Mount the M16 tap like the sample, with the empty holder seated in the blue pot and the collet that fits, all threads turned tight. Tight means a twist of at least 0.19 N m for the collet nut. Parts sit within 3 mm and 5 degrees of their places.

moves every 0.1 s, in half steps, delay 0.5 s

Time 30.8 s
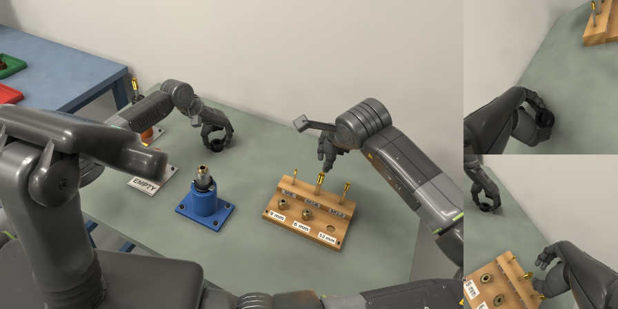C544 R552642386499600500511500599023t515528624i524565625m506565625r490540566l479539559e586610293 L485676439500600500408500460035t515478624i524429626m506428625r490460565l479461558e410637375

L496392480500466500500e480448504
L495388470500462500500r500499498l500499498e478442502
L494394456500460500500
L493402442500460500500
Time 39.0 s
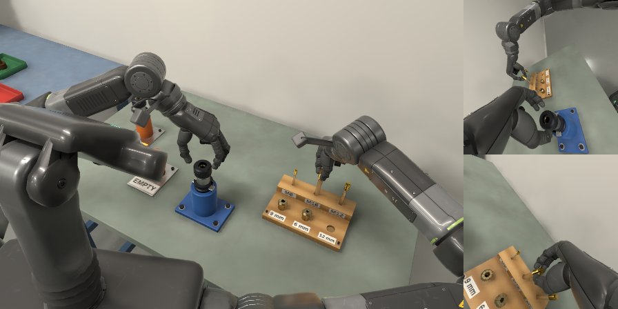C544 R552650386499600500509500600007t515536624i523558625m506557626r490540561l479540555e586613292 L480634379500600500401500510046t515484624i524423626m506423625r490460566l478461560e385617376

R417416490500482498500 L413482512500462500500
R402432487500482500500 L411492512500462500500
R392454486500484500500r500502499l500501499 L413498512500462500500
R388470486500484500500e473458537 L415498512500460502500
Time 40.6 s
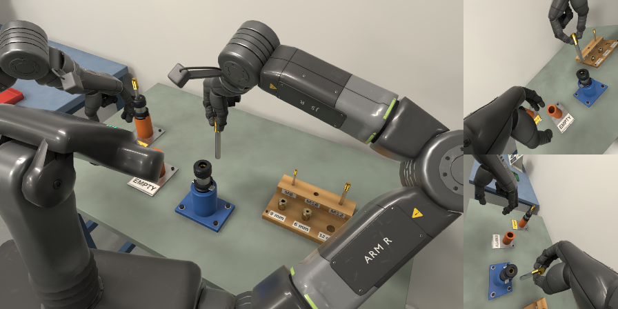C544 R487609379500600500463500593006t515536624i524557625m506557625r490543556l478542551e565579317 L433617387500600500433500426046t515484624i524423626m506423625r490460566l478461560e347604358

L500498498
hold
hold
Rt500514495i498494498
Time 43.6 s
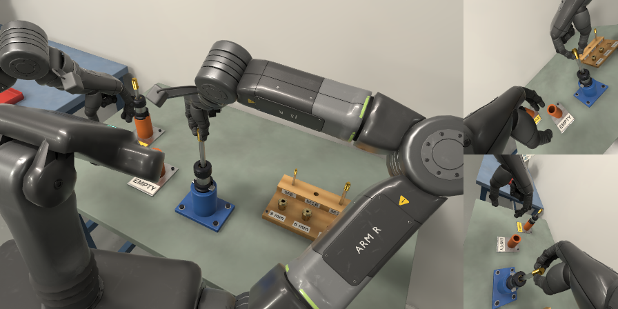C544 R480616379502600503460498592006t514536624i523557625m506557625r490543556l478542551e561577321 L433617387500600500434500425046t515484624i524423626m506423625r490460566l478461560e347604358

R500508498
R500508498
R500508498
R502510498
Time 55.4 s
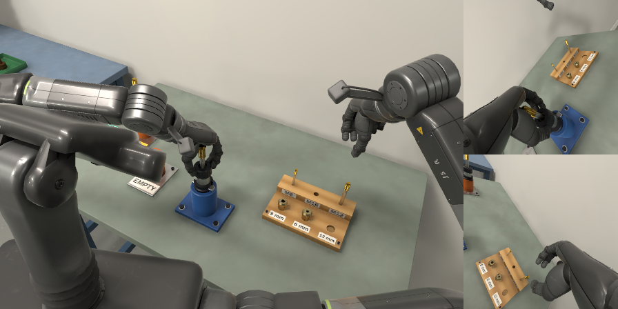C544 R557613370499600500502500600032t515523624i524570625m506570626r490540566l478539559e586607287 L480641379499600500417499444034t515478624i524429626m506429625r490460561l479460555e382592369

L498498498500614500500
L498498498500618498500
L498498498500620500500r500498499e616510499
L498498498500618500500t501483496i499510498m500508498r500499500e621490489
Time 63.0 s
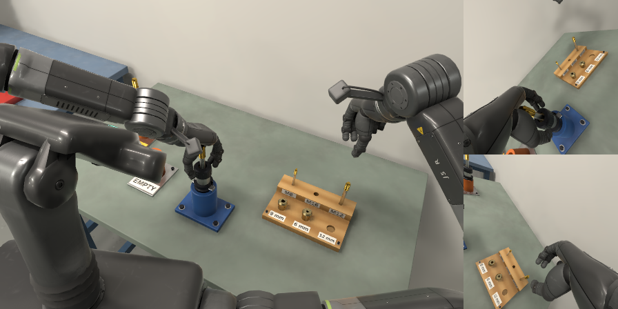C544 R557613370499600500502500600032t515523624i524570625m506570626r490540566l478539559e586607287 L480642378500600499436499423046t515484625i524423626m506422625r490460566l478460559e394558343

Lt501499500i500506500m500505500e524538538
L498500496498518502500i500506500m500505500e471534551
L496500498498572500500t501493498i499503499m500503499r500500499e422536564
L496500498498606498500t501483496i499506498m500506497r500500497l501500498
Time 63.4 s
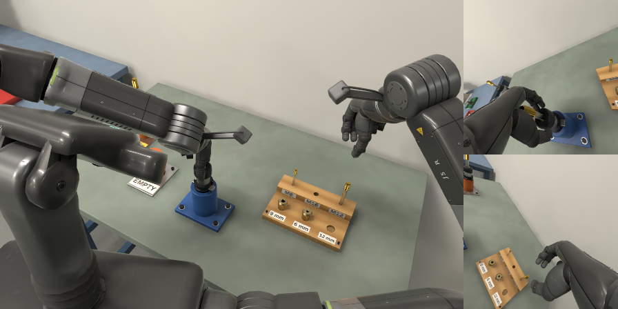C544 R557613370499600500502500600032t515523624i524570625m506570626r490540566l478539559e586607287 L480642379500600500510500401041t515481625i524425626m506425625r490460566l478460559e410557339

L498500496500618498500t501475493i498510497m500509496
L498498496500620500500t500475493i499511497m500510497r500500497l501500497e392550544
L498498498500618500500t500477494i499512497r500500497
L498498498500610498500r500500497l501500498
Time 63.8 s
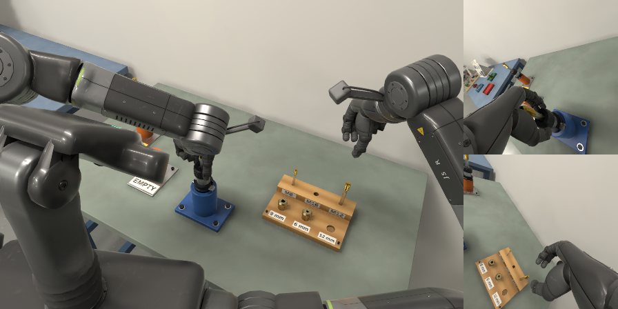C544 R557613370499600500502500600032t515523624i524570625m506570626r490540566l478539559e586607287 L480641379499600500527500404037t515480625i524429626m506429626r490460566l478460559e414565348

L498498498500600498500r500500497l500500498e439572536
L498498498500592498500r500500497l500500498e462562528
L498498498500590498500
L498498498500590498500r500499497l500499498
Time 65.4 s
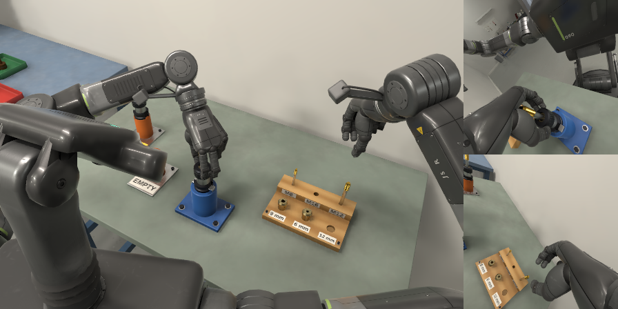C544 R557613370499600500502500600032t515523624i524570625m506570626r490540566l478539559e586607287 L480642379501600500456500590033t514478624i525430625m507429625r490459556l478459551e400611376

L494498501502410502500t499503500i500495500m500496500r500500502l500501501
L494498501502384500500i499496500r500502503l500501504
L496498498502380500500r500500506l500501503e378482509
L498496498500378500500t501501500r500500504l501501505
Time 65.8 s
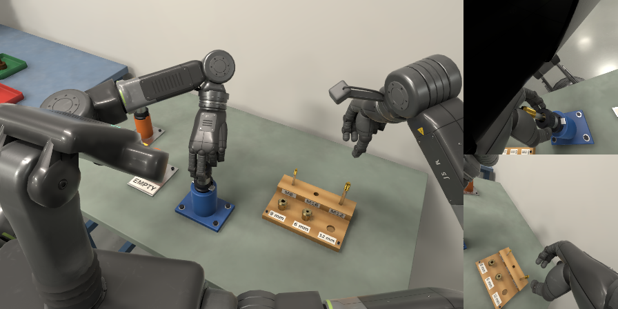C544 R557614370499600500502500600032t515523624i524570625m506570626r490540566l478539559e586607287 L480642379501600499516501599038t515481625i525428625m507428625r490459557l478458551e419605371

L498496498500378500500t501500500r500500503e392448482
L498498498500378498500r500500502l500500503
L498498498502380498500r500500502l500500502e433404450
L498498498502386498500r500500502l500500502
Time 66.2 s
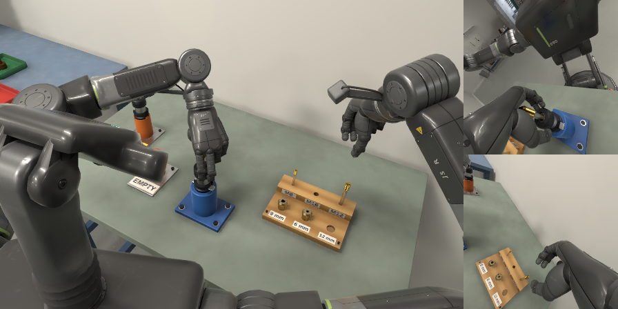C544 R557613370499600500502500600032t515523624i524570625m506570626r490540566l478539559e586607287 L480642379500600500458500591045t514484625i524423625m507423625r490460559l478460553e406604374

L498496498502394498500r500500502e506366415
L500496498502400498500
L498496496502402498500l501501501e588352365
L498496498502400500500
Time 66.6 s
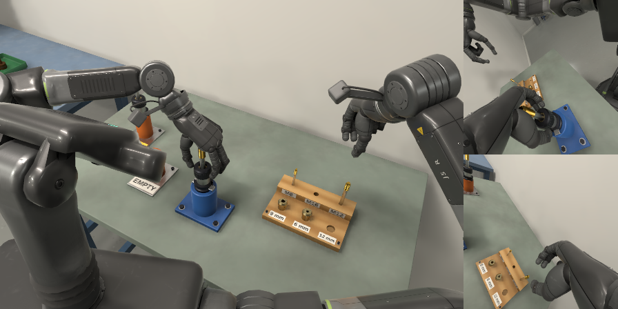C544 R557613370499600500502500600032t515523624i524570625m506570626r490540566l478539559e586607287 L480642379499600500405499530046t515484625i524423625m507423625r490460564l478460557e385595371

L494496501502396500500e638404344
L494498501502394500500e622452382
L494498503502390500500e594488435
L496498502502384500500t500497500i500502500m500503500e575514485
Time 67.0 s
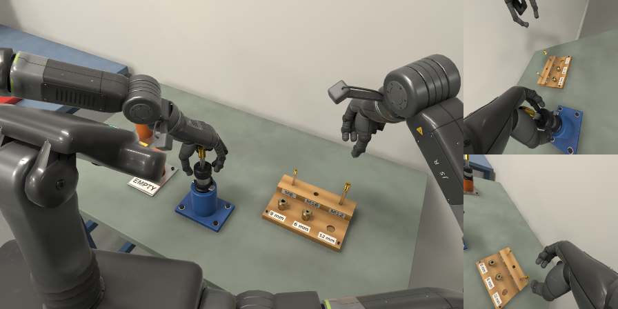C544 R557614370499600500502500600032t515523624i524570625m506570626r490540566l478539559e586608287 L480642378500600499409499459046t515484625i524423625m507423625r490460566l478460559e385570355

L498498500500382500500t500495500i500505500m500505500e565532526
L500500498500388500500t500495500e557544551
L500498498500426502500t500495500i500504500m500505500
L498498496500468502500t500501500i500504500m500505500e520518520
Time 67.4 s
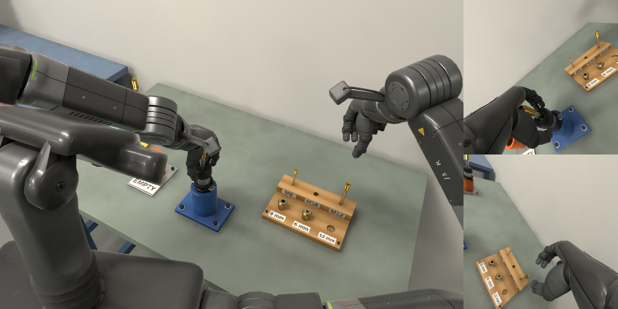C544 R557613370499600500502500600032t515523624i524570625m506570626r490540566l478539559e586607287 L480642378500600499458499409046t515484625i524423625m507423625r490460566l479461560e408550328

L498498496t500501500i500504500m499500500
Lt501495499i499501500m500502499
Lt501486497i499505499m500506498r500499498l500499498
L498498496498524500500t502478495i498509498m500510497r500500497l500500497e470504527
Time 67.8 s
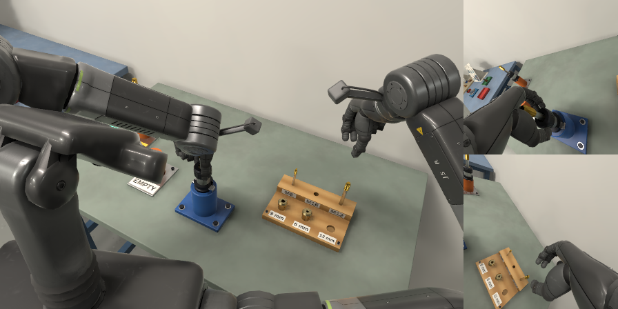C544 R557613370499600500502500600032t515523624i524570625m506570626r490540566l478539559e586607287 L480642379501600500533500406038t515480625i524427625m507427625r490460566l479461560e421554329

L498500498498568500500t501484497i499508498m500508498l501500497e413518576
L498498498500604500500i499509498m499509497r500500497l501500497e366546617
L496498500500616498500t501484496i499510498m500510497r500500497
L498498500500616498500t501481495i499511497m500511496l500500498
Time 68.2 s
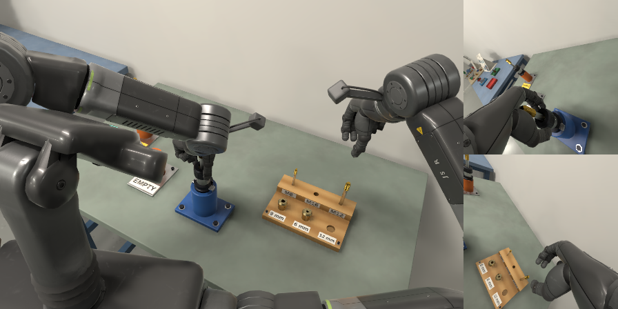C544 R557613370499600500502500600032t515523624i524570625m506570626r490540566l478539559e586607287 L480642379500600500540500408036t515480624i524428625m506428625r490460566l479461560e423557332

L498498498500614500500t500478494i499512497r500500497l500500498
L498498496500608500500l500500498
L498498496500598498500i498511498r500499497l500499498e428574549
L498498498500592498500l500499498e450570541
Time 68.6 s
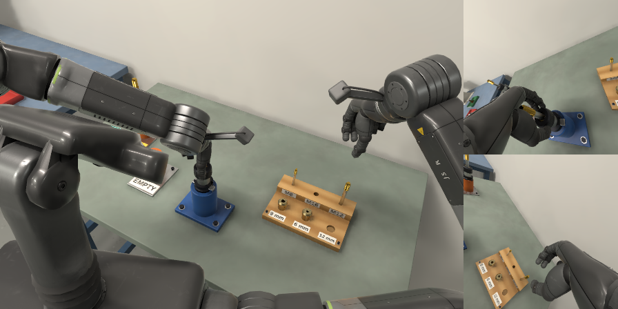C544 R557614370499600500502500600032t515523624i524570625m506570626r490540566l478539559e586607287 L480642379500600500491500400034t515478624i524428625m506429625r490460562l479461556e408560345

L498498498500590498500
L498498498500590498500r499499499l500499499
L498498498500592498500
L498498498500598500500e530586539
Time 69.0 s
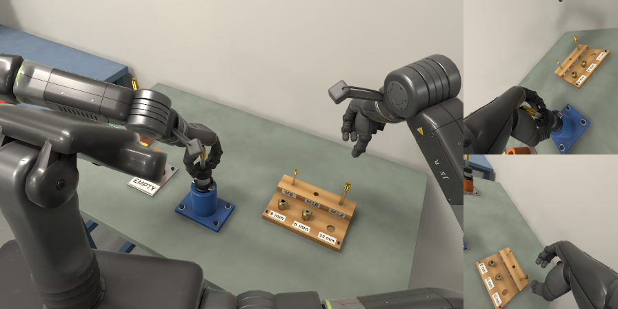C544 R557614370499600500502500600032t515523624i524570625m506570626r490540566l478539559e586607287 L480642379499600500425499434033t515478624i524429625m506429625r490460559l479461554e386573359

L498498498500604500500r500499499l500499499
L498498498500612500500e579562527
L498498498500616500500
L498498498502620500500r500498499e613524505
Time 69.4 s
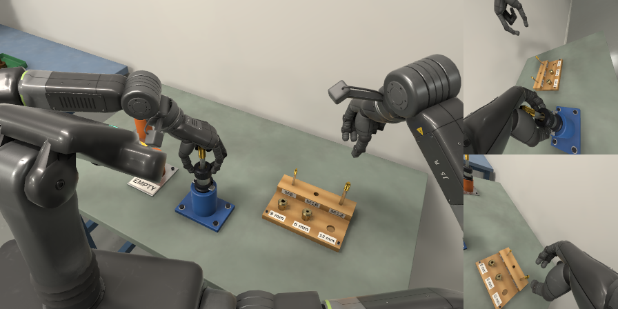C544 R557614370499600500502500600032t515523624i524570625m506570626r490540566l478539559e586607287 L480642379500600500400500490033t515478624i524429625m506429625r490459557l479459552e378590367

L498498496502620500500t501482495i499510497m500509497r500499500
L498498496500618500500t500492499i500504499m500504499e623488480
L498498496500616502500t500501500i500499500m500499500r500501500e617468467
L498498498502584502500i500498500r500501500e583464468
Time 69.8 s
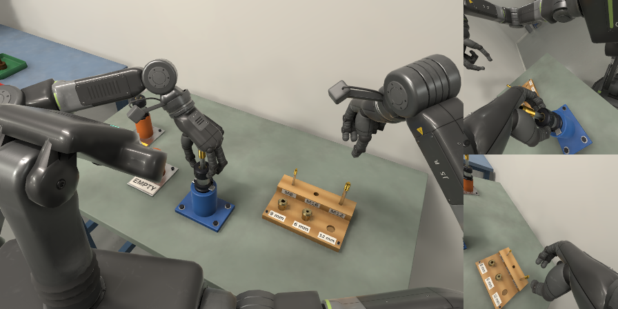C544 R557614370499600500502500600032t515523624i524570625m506570626r490540566l478539559e586607287 L480642379500600500419500559033t515478624i524429625m506429625r490458556l478458551e387606374

Lt500501500i500498500m500498500
L496498500502476502500t499501500i500497500m500497500
L494498499502422502500t499503500i500495500m500495500r500500501l500500501
L494498499502392500500t500503500r500501502l500501501e394494522
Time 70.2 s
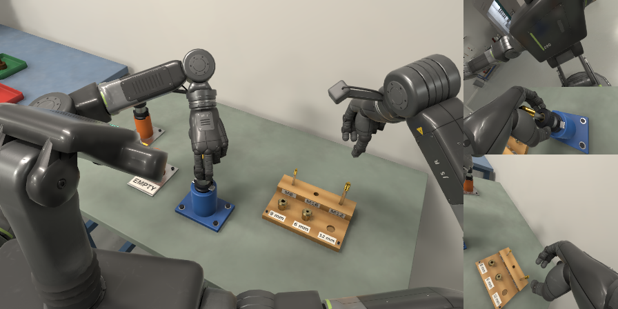C544 R557614370499600500502500600032t515523624i524570625m506570626r490540566l478539559e586607287 L480642379501600499488501599035t515479624i524429625m506429625r490457556l478458551e410609374

L496498498500382500500r500501506l501502505
L498496498500380500500r500501505l500501503
L500498498500380498500l501502506e389466490
L498496498502380498500r500500502
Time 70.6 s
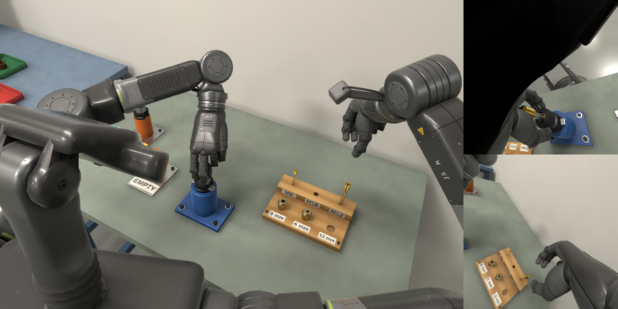C544 R557614370499600500502500600032t515523624i524570625m506570626r490540566l478539559e586607287 L480642379500600500501500600040t515481624i524426625m506426625r490458556l478458551e418604371

L498498498502380498500r500500502l501501504e422420461
L498496498502388498500r500500502
L498496498500398498500r500500502e484384435
L498496498500404498500r500500502
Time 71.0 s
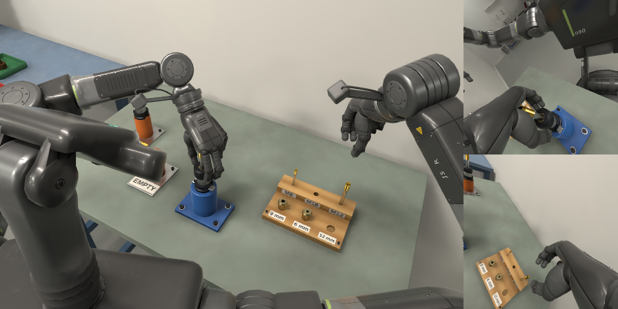C544 R557613370499600500502500600032t515523624i524570625m506570626r490540566l478539559e586607287 L480642379499600500430499571046t515484624i524423625m506423625r490459562l478460555e396603374

L498496498502406498500
L498498496502406498500e585366378
L498498498502402500500
L496498500502396500500
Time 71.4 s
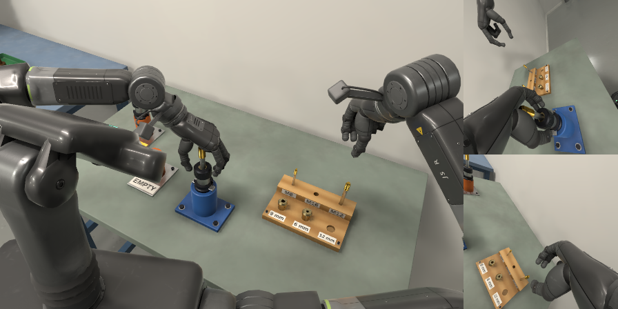C544 R557613370499600500502500600032t515523624i524570625m506570626r490540566l478539559e586608287 L480642379499600500400499508046t515484624i524422625m506423625r490459564l479461559e381588367

L496496500502390500500e608458412
L496498500500386500500t500499500e580498472
L498498500500384498500t500495500i500505500m500504500e566524520
L498500500500382500500e565544546
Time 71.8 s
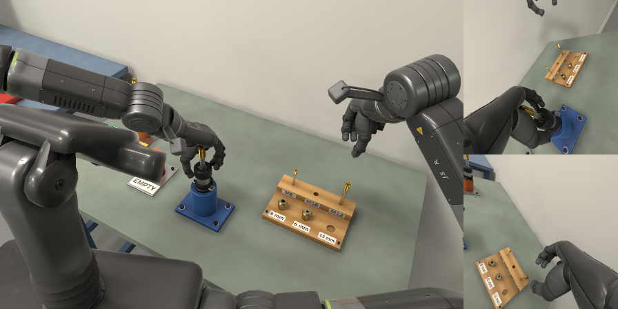C544 R557614370499600500502500600032t515523624i524570625m506570626r490540566l478539559e586607287 L480642378500600499421499439046t515484624i524422625m506423625r490459565l479461559e389563349

L500498498500412500500t500495500i500505500m500504500e547544550
Lt501500500i500505500m500504500e520532540
L498498496500518502500t500501500i500505500m500504500e467526553
L496498496498572502500i500502500m500504500e410542587
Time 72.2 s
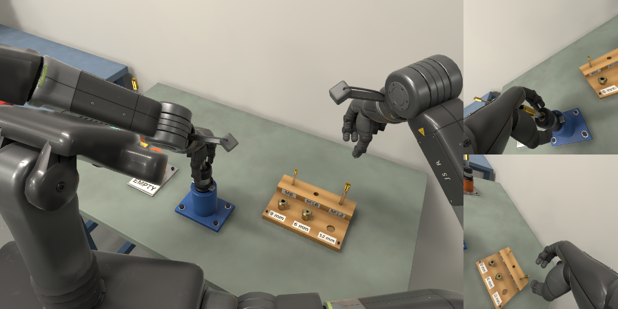C544 R557613370499600500502500600032t515523624i524570625m506570626r490540566l478539559e586607287 L480642379500600500485500401046t515484624i524423625m506423625r490459566l479461559e410552331

L496500498498604500500t500493499i499502499m500502499
L498500498498616498500t501484497i499507498m500505498r500500498l500500498
L502498496500616498500t502476494i499511497m500508497r500500497
L502496496500610498500i499512497m500509497l501500497
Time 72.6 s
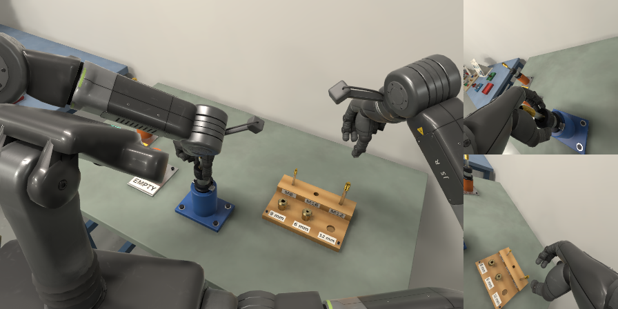C544 R557614370499600500502500600032t515523624i524570625m506570626r490540566l478539559e586607287 L480642379500600500532500405038t515481625i524428625m506428625r490459566l479461559e418559338

L500496496500604498500t501478494i498513497m500510497r500500497e420572548
L498498498500596498500r500500497l501499497e437570540
L498498496500590498500e461568536
L498498496500590498500r500500497l500500498
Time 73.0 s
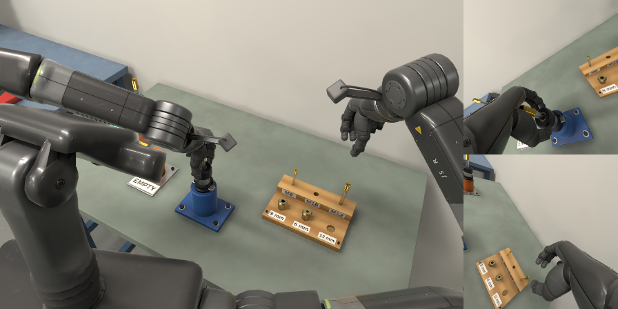C544 R557613370499600500502500600032t515523624i524570625m506570626r490540566l478539559e586607287 L480642379499600499464499407035t515478624i524428625m506430625r490459565l479461558e398567353

L498498496502592500500l500500498
L498498498502594500500t503478495r499499497l500500498
L498498498500602500500e542582536
L498498496500610500500
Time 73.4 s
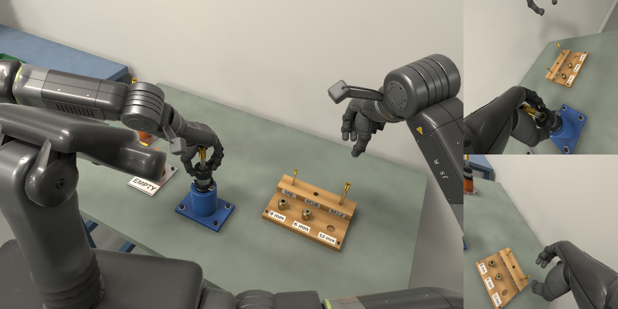C544 R557613370499600500502500600032t515523624i524570625m506570626r490540566l478539559e586607287 L480642379500600500412500452033t515478624i523428625m506430625r490460561l479460555e381580363

L498498496500616500500t502478494i499513497r500499499l500499499
L496498496500618500500e606534512
L496498496500616500500
L496498496500618500500t502485497i499509499m500507498e621500489
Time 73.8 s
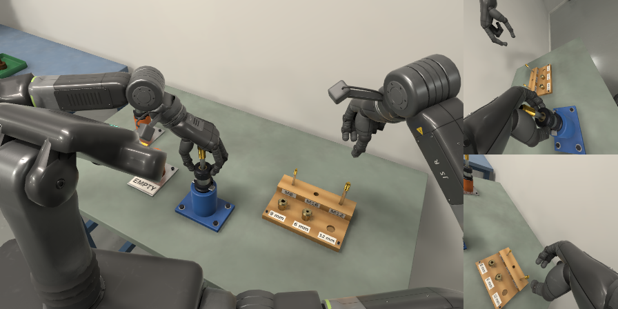C544 R557614370499600500502500600032t515523624i524570625m506570626r490540566l478539559e586607287 L480642379500600500401500514033t514478624i523429625m506430625r490459558l479460553e379597371

L496498496500618500500t501495499i500503499m500502499e620472475
L496498496502608502500t500501500i500499500m500499500e611460467
L496498498502570502500t500501500i500498500m500498500
L496498498502520502500t500501500i500497500m500498500e525482488
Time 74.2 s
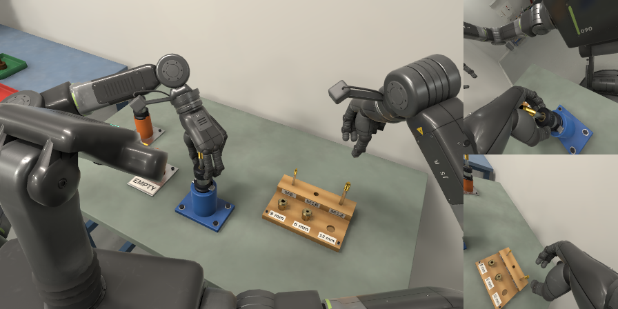C544 R557614370499600500502500600032t515523624i524570625m506570626r490540566l478539559e586607287 L480642379500600500432500574033t514478624i524429625m506430625r490458557l479459552e395609376

L496498500502458502500t499501500i500497500m500497500
L496498500502410502500t499504500i500496500m500495500r500501502l500501502
L496500500500386500500l501502503
L496498498500380498500t500502499r500501506l500501505e381486513
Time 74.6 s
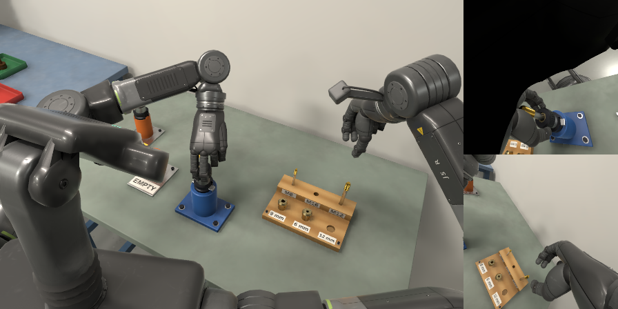C544 R557614370499600500502500600032t515523624i524570625m506570626r490540566l478539559e586607287 L480642379501600499512501599037t515480625i524428625m506429625r490458557l478459552e417606372

L498496498500380498500r500501504
L498496498502380500500t501499500l500500502e390456484
L498498498502380498500r500500502l500500502e409436470
L498496498502380498500r500500502
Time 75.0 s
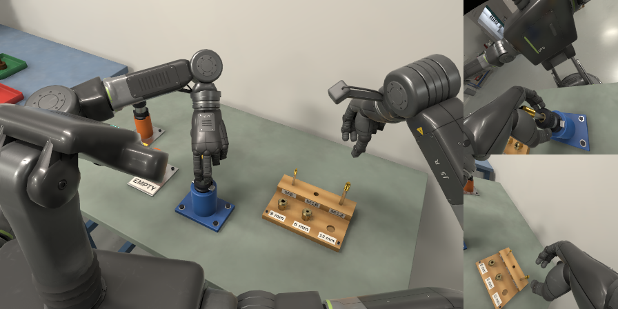C544 R557614370499600500502500600032t515523624i524570625m506570626r490540566l478539559e586607287 L480642379499600500479500598043t514483625i524424625m506425625r490459558l478460553e412604372

L498498498500388496500r500500502e460394441
L498494498500396496500r500500502l501500502
L498496496502402498500r500500502e535358402
L498498496502404500500
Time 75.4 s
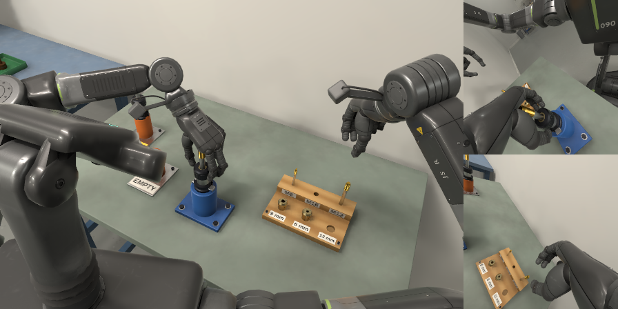C544 R557613370499600500502500600032t515523624i524570625m506570626r490540566l478539559e586607287 L480642379499600500414499551046t515484624i524423625m506423625r490460562l478461557e390599373

L498496498502404500500e611368357
L498498500502402500500
L496498502502398500500e625438374
L496498500502392500500e597478425
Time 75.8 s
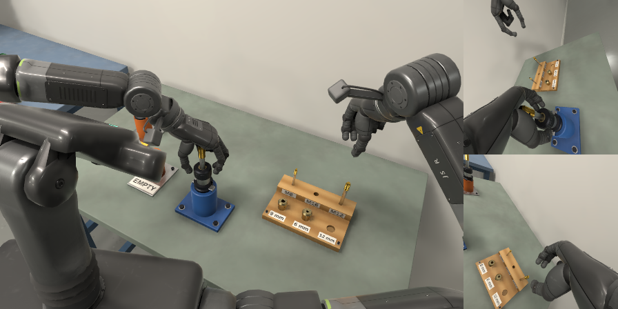C544 R557613370499600500502500600032t515523624i524570625m506570626r490540566l478539559e586607287 L480642379500600499402499478045t515484624i524423625m506423625r490460565l479461559e381579362

L496496500502386498500t500498500i500502500m500501500e574506477
L498498500502382498500t500495500i500505500m500504500e564526518
L500498498500386500500e559542547
L500500496498424500500t500495500i500505500m500504500e540536540
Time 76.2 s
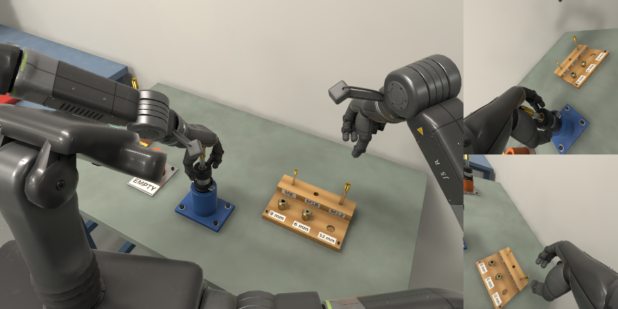C544 R557614370499600500502500600032t515523624i524570625m506570626r490540566l478539559e586607287 L480642378499600500437499422045t515484624i524423625m506423625r490460566l479461560e401553336

L500498498498466500500t500501500i500505500m500504501
L496498498i499500500
Lt501496499i499501500m500501500
Lt501486498i499505499m500504498r500500498l500500498
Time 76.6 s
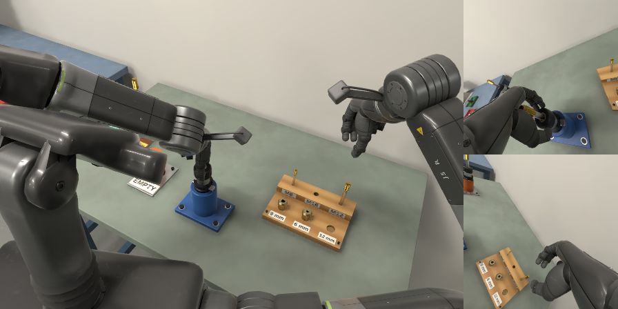C544 R557613370499600500502500600032t515523624i524570625m506570626r490540566l478539559e586607287 L480642379501600500511500401040t515481625i524426625m506425625r490460566l479461560e417552328

Lt502478495i499510498m500508497r500500497
L500498498500506502500t502477494i499512497m500510496l501500497e499502508
L498498498500540502500t502477494i499513497m500511496r500500497e450510549
L498500498500584500500i499514497r500500497l501500497e391534599
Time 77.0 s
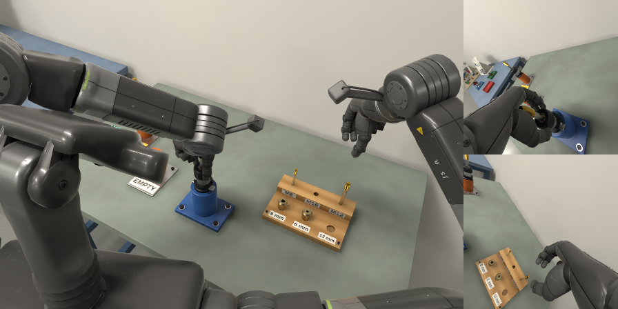C544 R557614370499600500502500600032t515523624i524570625m506570626r490540566l478539559e586607287 L480642379501600500535500406038t515482625i524429626m506429626r490460566l479461560e421557333

L498498498500610498500e359560620
L498498498500616498500r500500497l500500498
L498498498500612498500r500500497l500500498
L500498498500610500500
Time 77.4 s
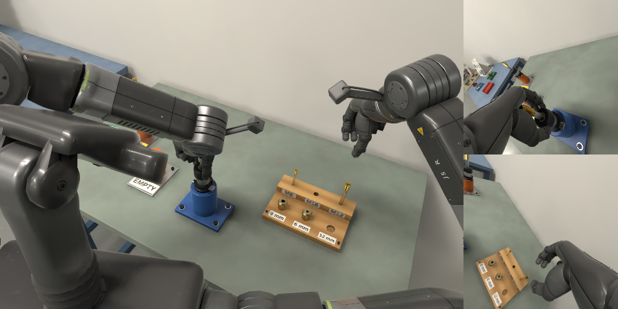C544 R557613370499600500502500600032t515523624i524570625m506570626r490540566l478539559e586607287 L480642379499600500531500405034t515477624i524429625m506429625r490460563l479461557e421557333

L500498498500604500500m500510497r500499498l500499498e422574549
L500498496500600498500e437594554
L498498496500596498500e457618560
L498498498500594498500r499499499l500499499
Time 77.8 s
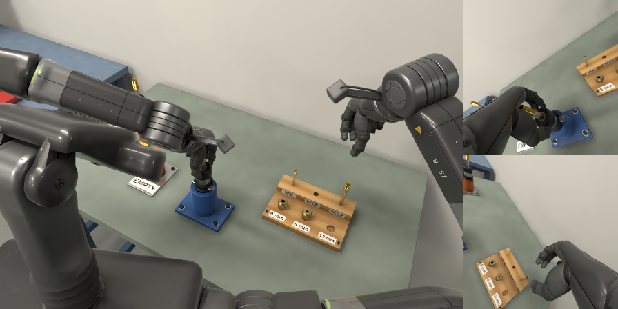C544 R556613370499600500502500600032t515523624i524570625m506570626r490540566l478539559e586607287 L480642379500600500460500408033t516478624i525429626m506429625r491460560l479461554e398566352

L496498498500594500500
L498498496500600500500
L498498496500606500500r500499499l500499499
L498498496500612500500e576558523
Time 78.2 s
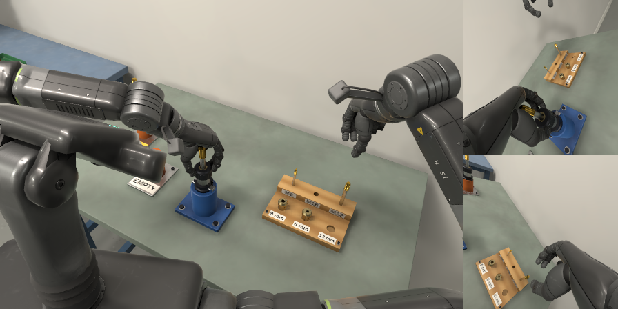C544 R557613370499600500502500600032t515523624i524570625m506570626r490540566l478539559e586607287 L480642379500600500410500457033t515478624i525429626m506429625r491459558l479460552e381581363

L498498496500616500500
L495498494500600500500t497477494i498514496r500499499
L495498494500574500500t494477493e570510499
L496498498502550500500
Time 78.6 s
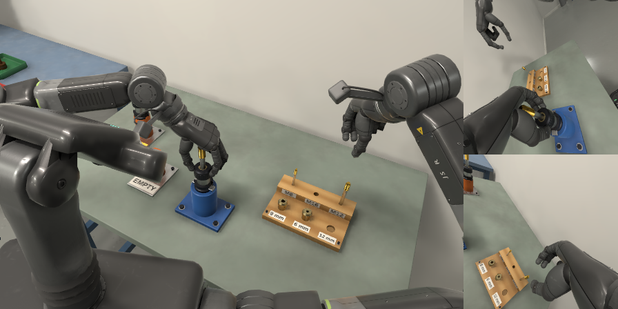C544 R557614370499600500502500600032t515523624i524570625m506570626r490540566l478539559e586608287 L480642379500600500402500521033t516478624i525429626m506429625r490459557l478459552e380602373

L498498498500494500500t490477493i499511497
hold
hold
Lt493479494i498509498m500512496
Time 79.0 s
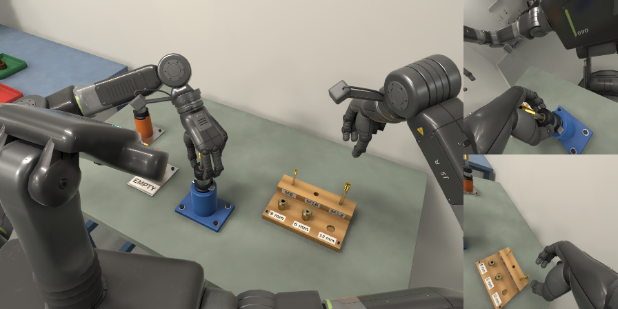C544 R557614370499600500502500600032t515523624i524570625m506570626r490540566l478539559e586608287 L480642379500600499440501580032t522478624i524431625m506430625r490458556l478458551e396612376

hold
L500498498500500500500
Lt492478494
hold
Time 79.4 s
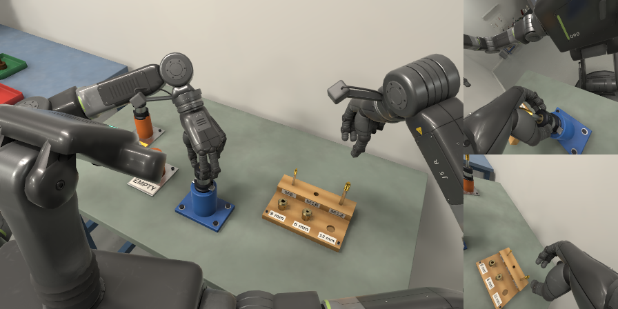C544 R556613370500600500502500600032t515523624i524570625m506570626r490540566l478539559e586607287 L479642378501600498442502581031t518476624i524433625m506428625r490457556l478458551e398613376

hold
L502498502504496500500t496481495i499507498m500510497
L504498502506492499500t497491498i500503499m500505499
L504498502506488499500t500501500i500499500m500499500
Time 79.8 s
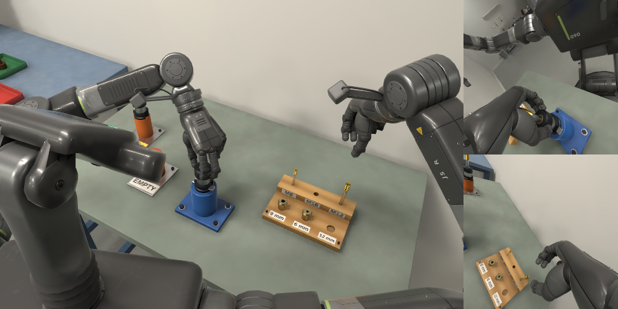C544 R557614370499600500502500600032t515523624i524570625m506570626r490540566l478539559e586608287 L479642378500600498442502581031t518477624i524433625m506428625r490457556l478458551e398613376

L502498502504488500500
L502496504502488500500t500501500i499498500m500498500
L500492502502488500500t499501500i500498500m500498500
L498474500t499503500i500497500m500496500
L498454498t497504500i500493500r500500503l500502504
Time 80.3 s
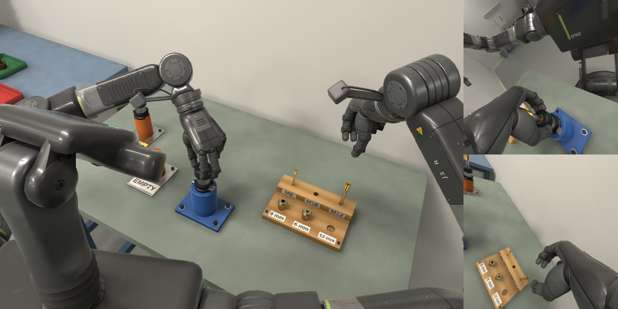C544 R557613370499600500502500600032t515523624i524570625m506570626r490540566l478539559e586608287 L479642378500600499440501580032t518477624i524433625m506428625r490457556l478458551e397612376

L498432498r500501504l500501503
L498418496t498502500r500502507l501502506e521452490
L498412496r500501504l500500503e521444486
L498412496t499499500l500500503
